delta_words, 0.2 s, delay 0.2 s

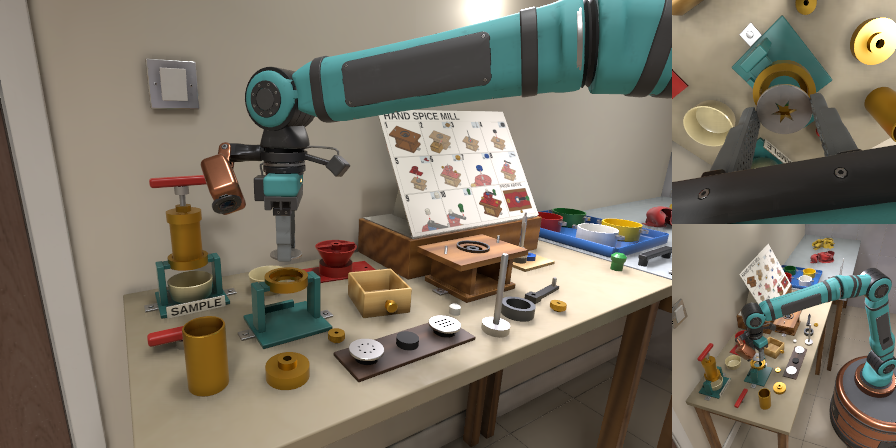R -77 205 593, 0 100 0, 1 0 -100, 49. Camera 344, 0 27 96, 100 -1 0

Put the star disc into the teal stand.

R left 1 down 6 tipaway 0 close 10
